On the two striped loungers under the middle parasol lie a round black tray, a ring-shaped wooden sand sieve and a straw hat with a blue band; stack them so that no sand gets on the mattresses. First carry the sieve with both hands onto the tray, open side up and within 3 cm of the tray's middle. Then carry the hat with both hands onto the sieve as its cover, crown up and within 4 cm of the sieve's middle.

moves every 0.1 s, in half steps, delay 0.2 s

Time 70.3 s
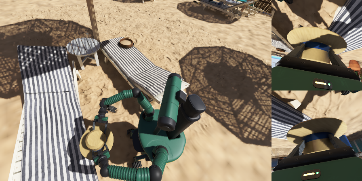C551 R438775337487568427599501483097e519705406 L445775306461568563415500447096e548711258

B490500504
B490500504
B491500504
B491500503
B492500503
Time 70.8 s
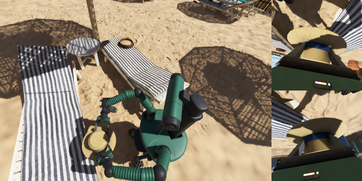C551 R444775336488568427599501485097e524705406 L451775305460568562416500446096e555711259

B493500503
B495500502
B496500502
hold
B499500500
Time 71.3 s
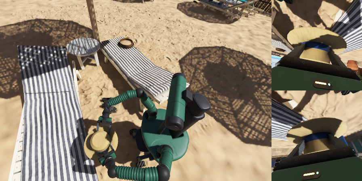C551 R447775335489568427599501486097e526705406 L455775304459567562417500445096e559711259

B499500500
B497500501
B496500502
B495500502
B494500502
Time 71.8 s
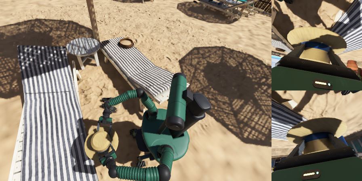C551 R449775335489568427599501486097e527705406 L456775304459568561417500444096e561712259

B492500503
B491500504
B491500504
B491500504
B490500504
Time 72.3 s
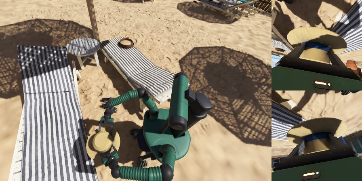C551 R453775334490568427599501487097e531705406 L461775303458567561418500443096e566711260

B490500504
B490500503
B491500503
B492500503
B493500503
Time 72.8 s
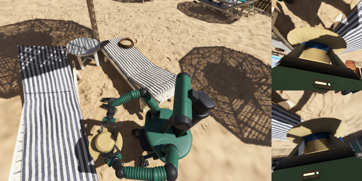C551 R458775333491568427599501489097e536705407 L467775303458568560418500442096e573712261

B494500503
B495500502
B496500501
hold
hold
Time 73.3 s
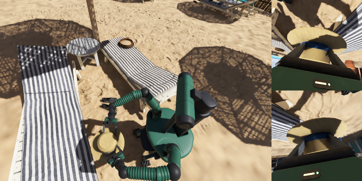C551 R462775333492568427599501490097e538705407 L471775302457567560419500442096e577712261

B499500501
B497500502
B495500502
B494500502
B493500503
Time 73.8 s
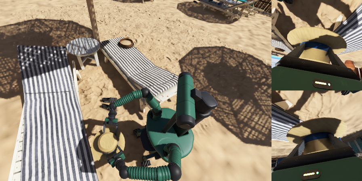C551 R463775332492568427600501490097e539705407 L472775302457568560419500441096e578711262

B492500503
B491500503
B491500504
B490500504
B490500504
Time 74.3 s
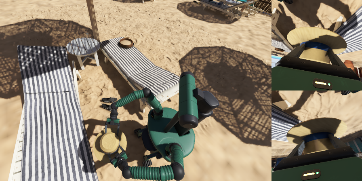C551 R467775332493568427600501491097e543705407 L477775301456568559420500440096e584711262

B490500504
B491500504
B491500504
B492500503
B493500502
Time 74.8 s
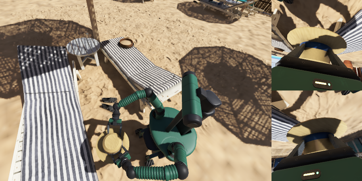C551 R473775331494568427600501493097e547705408 L483775301455567559421500439096e590711263

B494500502
B496500502
B498500501
hold
B499500501
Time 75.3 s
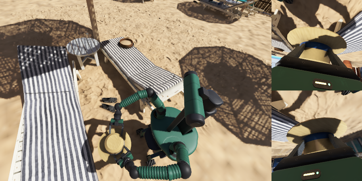C551 R476775331495568427600501494097e549705408 L486775301455567558421500438096e594711264

B498500501
B496500501
B495500502
B493500503
B492500503
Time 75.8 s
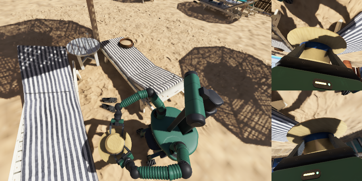C551 R478775331495568427600501494097e551705408 L488775301455568558421500438096e596711264

B492500503
B491500504
B490500504
B490500504
B490500504
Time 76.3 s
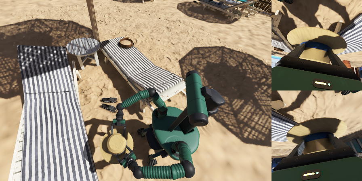C551 R482775330496568426600501496097e555705409 L493775300454568557422500437096e602712266

B490500504
B491500504
B492500503
B493500503
B494500502
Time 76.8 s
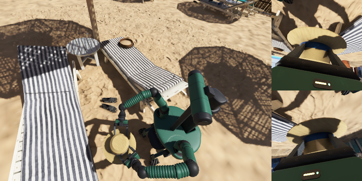C551 R488775330497568426600501497097e559705410 L499775300453567557423500436096e608711267

B495500502
B496500501
hold
hold
B499500501
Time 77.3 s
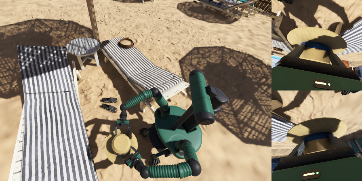C551 R491775330498568426600501498097e561705410 L502775300452567556424500435096e611712268

B497500502
B495500502
B494500502
B493500503
B492500503
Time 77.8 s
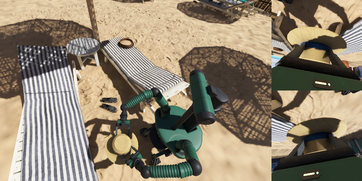C551 R492775330498568426600501498097e562705410 L504775300452568556424500435096e613711268

B491500504
B490500504
B490500504
B490500504
B490500504
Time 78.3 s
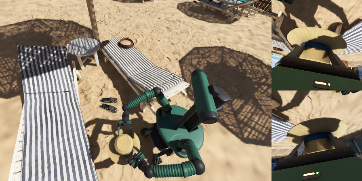C551 R498775329499568426600501500097e567705411 L509775300451567556425500434096e619711270

B491500504
B492500503
B492500503
B493500503
B495500502
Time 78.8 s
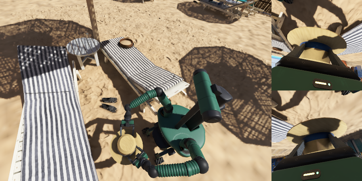C551 R503775329500568426600501501097e571705412 L515775300451568555426500433096e625711271

B496500501
hold
hold
B499500501
B497500502
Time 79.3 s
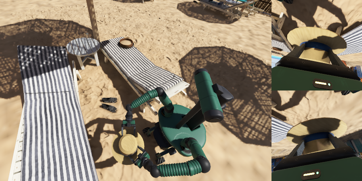C551 R505775329500568426600501501097e572705412 L517775300450567555426500432096e627711272

B496500502
B495500502
B493500502
B492500503
B492500503
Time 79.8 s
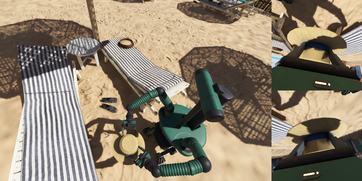C551 R507775329501568426600501502097e574705412 L520775300450568554427500432096e630711272

B491500504
B490500504
B490500504
B490500504
B490500504
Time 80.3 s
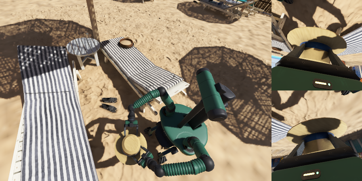C551 R512775329502568426600501504097e578705413 L525775300449567554428500431096e636711274

B491500504
B492501503
B493501503
B494500502
B495499502
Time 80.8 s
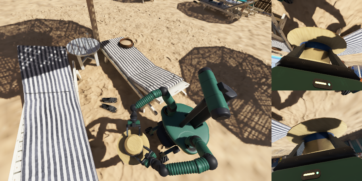C551 R518775329503568426600501505097e582705414 L531775300449568553429500430096e642711276

B497500501
B498500501
hold
B499500501
B497500501
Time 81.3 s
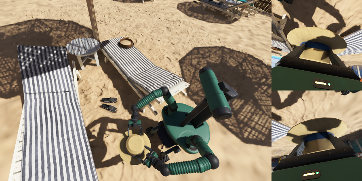C551 R520775329504568426600501506097e583705414 L533775300448567553429500430096e644712276

B495500501
B494500502
B493500503
B492500503
B491500504
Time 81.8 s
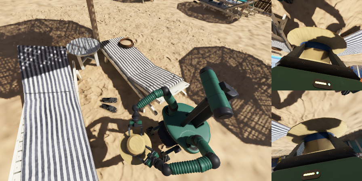C551 R522775329504568426600501506097e586705415 L536775300448568552429500429096e647711277

B490500504
B490500504
B490500504
B491500504
B491500504
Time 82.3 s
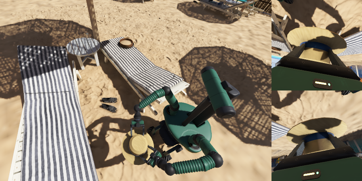C551 R528775329505568427600501508097e590705416 L542775301447567551431500428096e654711279

B491500503
B492500503
B493500503
B495500502
B496500501
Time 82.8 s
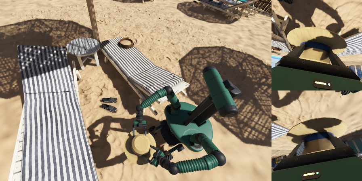C551 R533775329506568427600501509097e593705417 L547775301446567551431500427096e659711281

hold
hold
B499500501
B497500502
B496500502
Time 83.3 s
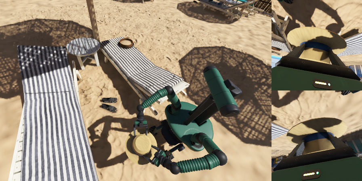C551 R534775330506568427600501509097e594705417 L548775301446568551432500427096e660712282

B495500502
B494500502
B492500503
B491500504
B491500504
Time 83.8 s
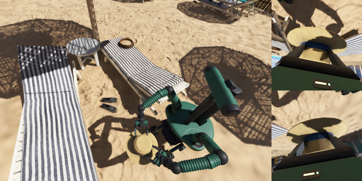C551 R537775330507568427599501510097e597705418 L552775301446568550432500426096e664711283

B490500504
B490500504
B490500504
B490500503
B491500503
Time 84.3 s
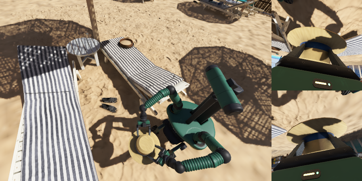C551 R543775330508568427599501512097e601705419 L558775302445567549434500425096e671711285

B492500503
B493500503
B494500503
B495500502
hold
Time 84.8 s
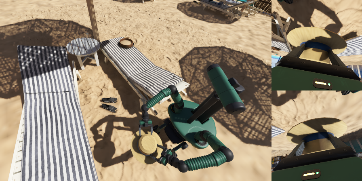C551 R547775331509568427599501513097e604705420 L563775303444567549434500425096e676711287

B499500501
hold
B499500500
B498500500
B497500501
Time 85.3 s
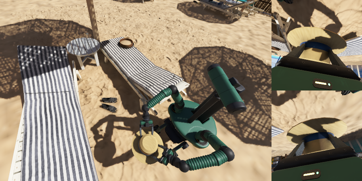C551 R548775331509568427599501513097e605705421 L564775303444567548435500424096e677711288

B496500502
B495500502
B495500502
B494500502
B493500503
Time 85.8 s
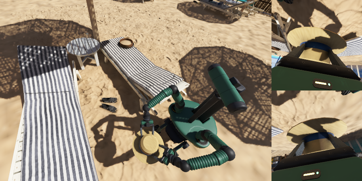C551 R551775331510568427599501514097e607705421 L566775303444568548435500424096e679711289

B492500503
B492500503
B491500504
B490500504
B489500504
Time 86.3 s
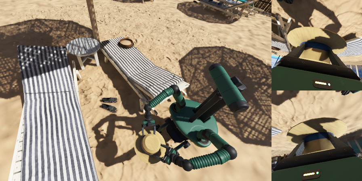C551 R555775331510568427599501515097e610705422 L571775304443568547436500423096e684711291

B488500505
B488500505
B488500505
B487500505
B486500506
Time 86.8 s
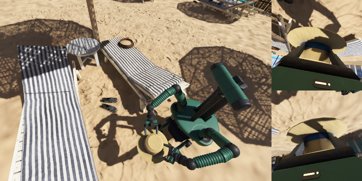C551 R561775332512568427599501517097e615705424 L578775305443567546437500422096e692711294

B485500506
B485500506
B485500506
B485500506
B484500506
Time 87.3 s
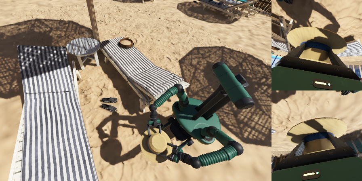C551 R570775333513568428598501519097e622705427 L587775306442567545439500421096e701711298

B483500507
B483500507
B483500506
B483500506
B483500507
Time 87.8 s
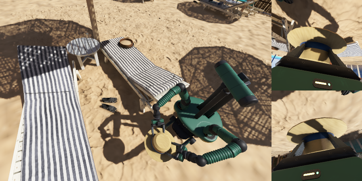C551 R579775335515568428598501521097e629705429 L597775308440567544441500419096e711711303

B483500507
B483500507
B483500507
B483500507
B483500507
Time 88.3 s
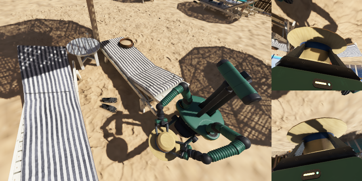C551 R589775337517568428597501524097e636705433 L607775311439567542443500418096e722711309

B483500507
B483500507
B483500507
B484500506
B484500506
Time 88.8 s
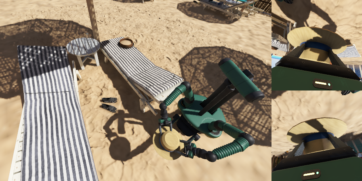C551 R598775339519568429596501527097e643705436 L618775313438567540446500416096e732711314

B484500506
B485500506
B486500506
B486500506
B486500506
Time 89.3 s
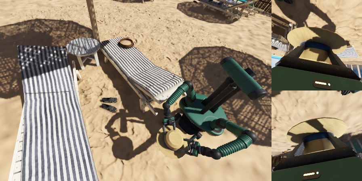C551 R607775341521568429596501529097e649705439 L627775316437567539448500415096e741711320

B486500505
B487500505
B488500505
B489500504
B490500504
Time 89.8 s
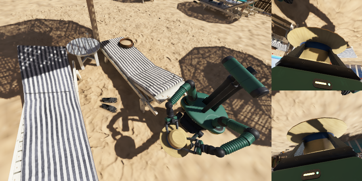C551 R615775343522568430595501531097e655705442 L635775318436567537449500414096e749711324

B490500504
B490500504
B491500504
B493500503
B494500502
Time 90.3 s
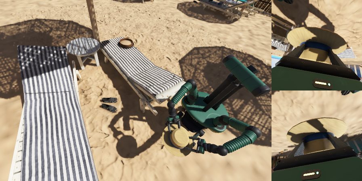C551 R620775345523568430595501532097e659705444 L641775320436567537451500413096e755711328

B494500502
B494500502
B495500502
B497500502
B498500501
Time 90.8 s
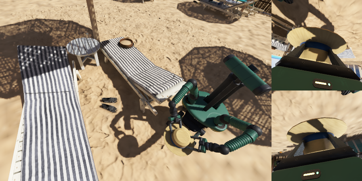C551 R624775346524568430594501533097e661705445 L645775322436567536452500413096e758711330

hold
B499500500
hold
hold
hold
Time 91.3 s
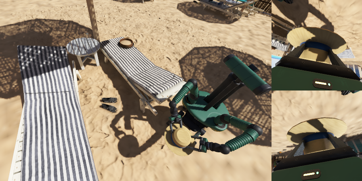C551 R625775346524568430594501533097e661705446 L646775322435568536452500412096e759712331

R515494492 L493496512499502502497
L493492512
R515492492
R515492492 L493492512
R515492492 L494492511
R515492492 L494492511
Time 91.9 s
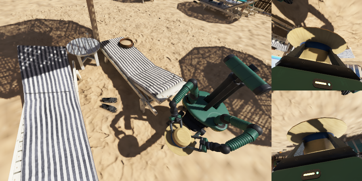C551 R625774346524568430594501533097e662705446 L646774322436568535452500412096e759711331

L493494512
hold
hold
R515496492
hold
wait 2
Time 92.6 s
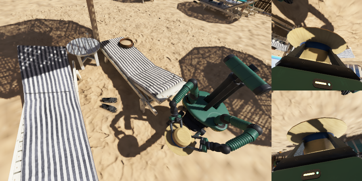C551 R624773346524568430594501534097e662705446 L646773322436568535452500412095e759711331

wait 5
R515496492499496497497 L495496513501502503497 B499500500
B498500500
B496501500
R515498492 B494501500
B493501500
B493501500
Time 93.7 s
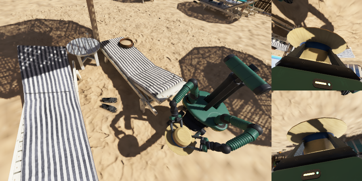C551 R626773347524568431594501534097e663705447 L647773323435567536452500412094e760711332

L493498512 B492501500
B491501500
B490501500
B490501500
B490501500
